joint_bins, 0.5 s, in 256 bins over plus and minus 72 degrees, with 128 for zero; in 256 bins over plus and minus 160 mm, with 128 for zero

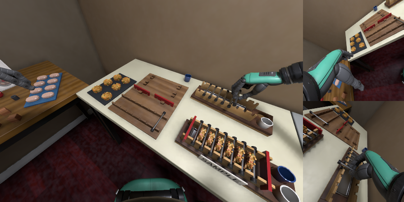R joints 79 95 -72 103 121 -59 -49, 449 -400 106, 5 5 -100, 66 75 7, 4, tips 15 37 125, 24 56 126, 7 56 126, -10 41 59, -21 41 54. L joints 70 123 -48 126 124 -60 -20, 346 394 220, 0 -1 -100, -90 43 0, 96, tips 15 12 123, 21 -106 124, 4 -106 125, -13 -107 122, -28 -104 102. Torso joints 234. Base. Camera 143 -3 423, 67 -2 -74, -3 -100 0

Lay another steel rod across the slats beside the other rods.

125 127 126 120 133 129 118 0 128 128 128 128 128 128 128 128 128 128 128 128 128 128 128 128 128 128 128 128 128 128 255 128 128 128 128 128 128 128 128 128 128 128 128 128 128 128 128 128 128 128
